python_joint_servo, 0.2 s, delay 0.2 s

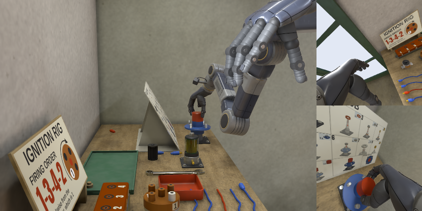R joints 60 27 28 99 1 -89 -22, 187 -652 135, 0 0 -100, 39 -92 0, 53, tips 16 11 124, 24 78 125, 6 79 124, -10 42 56, -22 41 51. L joints 82 88 -46 98 84 -98 12, 427 410 411, 0 0 -100, -100 0 0, 96, tips 15 12 123, 21 -106 124, 4 -106 125, -13 -107 122, -28 -104 102. Torso joints 670. Base. Camera 702 902 461, -20 -96 -17, -98 21 0
right.servo_j([1.049, 0.474, 0.496, 1.728, 0.014, -1.545, -0.388])
right.gripper.move(0.053)
right.move_thumb(0.016, 0.011, 0.124)
right.move_index(0.024, 0.078, 0.125)
right.move_middle(0.006, 0.079, 0.124)
right.move_ring(-0.010, 0.042, 0.056)
right.move_little(-0.022, 0.041, 0.051)
left.servo_j([1.427, 1.528, -0.810, 1.708, 1.469, -1.705, 0.214])
left.gripper.move(0.096)
left.move_thumb(0.015, 0.012, 0.123)
left.move_index(0.021, -0.106, 0.124)
left.move_middle(0.004, -0.106, 0.125)
left.move_ring(-0.013, -0.107, 0.122)
left.move_little(-0.028, -0.104, 0.102)
torso.move(0.670)
base.move(0.000, 0.000, 0.000)

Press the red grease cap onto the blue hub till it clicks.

right.servo_j([1.066, 0.555, 0.480, 1.748, -0.018, -1.641, -0.392])
right.gripper.move(0.078)
right.move_thumb(0.015, 0.000, 0.124)
right.move_index(0.024, 0.093, 0.125)
right.move_middle(0.006, 0.094, 0.124)
right.move_ring(-0.010, 0.040, 0.064)
right.move_little(-0.021, 0.039, 0.058)
left.servo_j([1.428, 1.526, -0.811, 1.711, 1.468, -1.704, 0.215])
